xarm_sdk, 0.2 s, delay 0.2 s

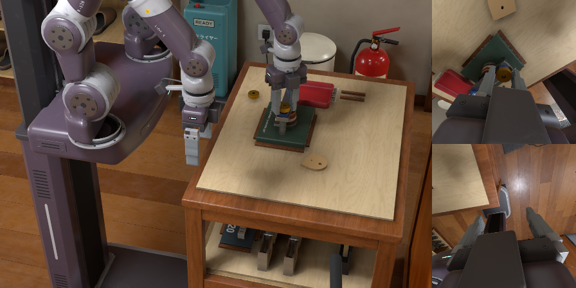R 299 -175 194, -1 0 -100, 0 -100 0, 94. L 438 140 116, -1 0 -100, -80 -60 1, 38. Base. Camera 659 -1408 1162, -20 77 -60, 97 25 -1
right.set_servo_cartesian([298.8, -175.1, 194.4, 179.9, 0.3, 0.0])
right.set_gripper_position(850)
left.set_servo_cartesian([438.3, 139.9, 116.3, 179.5, 0.1, -53.3])
left.set_gripper_position(342)
base.move(0.0, 0.0, 0.0)

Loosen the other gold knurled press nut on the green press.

right.set_servo_cartesian([298.9, -175.1, 194.3, 179.9, 0.4, 0.0])
left.set_servo_cartesian([437.8, 139.8, 115.4, 179.9, -0.2, -109.4])
base.move(-0.2, -0.1, 0.0)
